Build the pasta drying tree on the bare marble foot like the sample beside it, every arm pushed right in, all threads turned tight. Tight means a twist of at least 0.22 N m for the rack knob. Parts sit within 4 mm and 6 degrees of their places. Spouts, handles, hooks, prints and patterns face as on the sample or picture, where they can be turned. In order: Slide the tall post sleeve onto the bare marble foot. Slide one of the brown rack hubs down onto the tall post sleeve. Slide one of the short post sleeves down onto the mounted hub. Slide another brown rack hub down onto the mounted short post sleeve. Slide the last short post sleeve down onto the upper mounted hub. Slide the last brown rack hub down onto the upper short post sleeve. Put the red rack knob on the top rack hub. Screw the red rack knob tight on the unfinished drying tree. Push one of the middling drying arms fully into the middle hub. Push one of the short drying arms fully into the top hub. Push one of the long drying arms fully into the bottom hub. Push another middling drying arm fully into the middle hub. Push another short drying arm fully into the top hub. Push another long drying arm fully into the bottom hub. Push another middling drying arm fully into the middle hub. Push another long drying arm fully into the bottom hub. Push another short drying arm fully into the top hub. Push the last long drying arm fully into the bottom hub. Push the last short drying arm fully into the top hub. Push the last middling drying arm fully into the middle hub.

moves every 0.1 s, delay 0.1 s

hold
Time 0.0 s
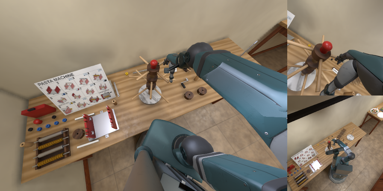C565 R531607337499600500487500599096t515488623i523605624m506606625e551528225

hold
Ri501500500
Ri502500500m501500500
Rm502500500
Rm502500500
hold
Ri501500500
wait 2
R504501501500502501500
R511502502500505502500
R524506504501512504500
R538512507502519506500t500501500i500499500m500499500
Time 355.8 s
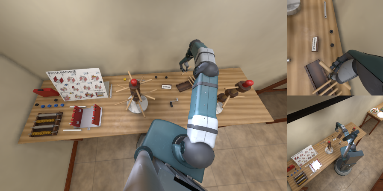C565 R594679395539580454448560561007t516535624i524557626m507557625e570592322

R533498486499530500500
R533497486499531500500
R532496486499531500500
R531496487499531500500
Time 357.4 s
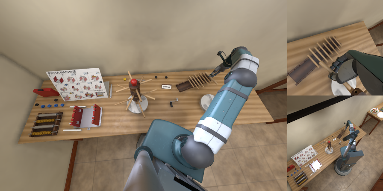C565 R640670374444579475573561531007t516535624i524557626m507557625e598586307

R526493491500530499500
R527493490500530500500t501513496i498492497
R527494489500531500500
R527494488500531500500
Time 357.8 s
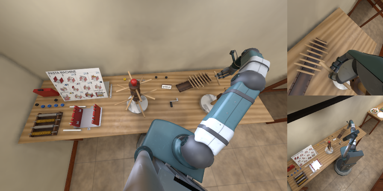C565 R652667371439579503579561494007t516535624i524557626m507557625e603586303

R528494487500531499500t502515495i498491497m499493497
R529495486500531499500t502514495i498492497m499494497
R529495484500530500500t502515495i498491497m500493497
R528496483500530500500t502517494i498491496m500492496
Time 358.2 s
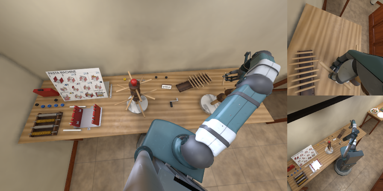C565 R665664366448580531568560458007t516535624i524557626m506557625e607586298

R528496480500531500500t502518494i498490496
R528496478499531500500
R527497476499531500500
R526498473500531500500
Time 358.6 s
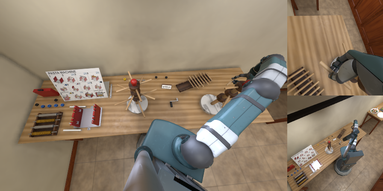C565 R678662358468580551541560432007t516535624i524557625m507557625e612587294

R523497470500530500500
R520497467499531500500
R517497464499531500500
R513497461500531500500
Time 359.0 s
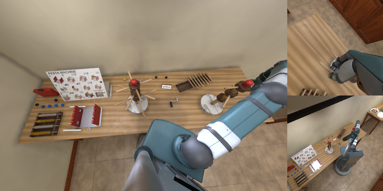C565 R689661345495580559505560420007t516535624i524557625m507557625e615583288

R507497456500531500500
R501496452500530500500
R492495449500529500500
R484496450500526500500
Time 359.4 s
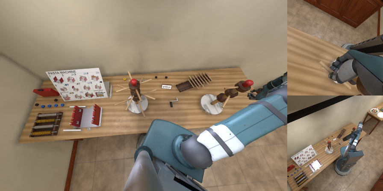C565 R694660325523580555468560426007t516535624i524557625m507557625e614571279

R477496458500521500500
R474497468500515500500
R479498483500508500500
R487499494500503500500t502515495i498492497m499493497
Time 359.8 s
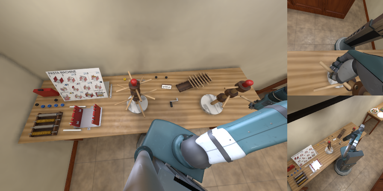C565 R685658307540580545447560441007t516535624i524557625m507557625e607555270

R495500499t502513496m499494498
R499500500499500501500i499493498m499495498
hold
hold
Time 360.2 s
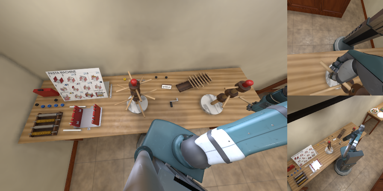C565 R682658305542580544445560442007t516535624i523557625m506557625e604553269

R499500501t501512496
R498501502t501511496i498493497
R497501503t501511497m500495498
R496501504t501510497i499494498
